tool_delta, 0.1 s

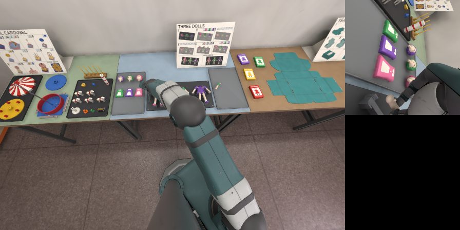R -161 721 517, 22 91 35, -85 0 52, 3, tips 15 34 125, 16 59 126, 7 44 68. Base. Head 53 66. Camera 1601, 0 91 41, 100 0 0

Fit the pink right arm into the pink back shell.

R507499518500500500498t500507498i501494498m500500500 B500500500 E500500
